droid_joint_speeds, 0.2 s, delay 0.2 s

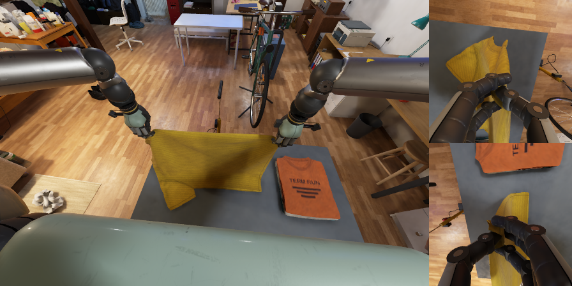R joints 113 44 -120 113 -69 4 -23, 514 -234 371, 11 0 -99, -99 0 -11, 0, tips 0 -7 143, 23 -3 143, 0 11 148, -23 -6 144. L joints 116 58 -123 111 -71 4 -40, 511 336 374, 11 0 -99, 99 -2 11, 0, tips 0 2 144, 23 6 142, 0 -15 149, -23 0 145. Torso joints 938. Base. Head 5 55. Camera 127 7 874, 57 5 -82, 9 -100 0

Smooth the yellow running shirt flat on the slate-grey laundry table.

[0.00, 0.02, 0.01, 0.06, -0.01, -0.02, 0.03, 1.00, 0.000, 0.000, 0.000, 0.000, 0.000, 0.000, 0.000, 0.000, 0.000, 0.000, 0.000, 0.000, 0.01, 0.03, 0.00, 0.05, -0.02, -0.01, 0.02, 1.00, 0.000, 0.000, 0.000, 0.000, 0.000, 0.000, 0.000, 0.000, 0.000, 0.000, 0.000, 0.000, 0.000, 0.019, 0.005, 0.00, 0.00, 0.00]
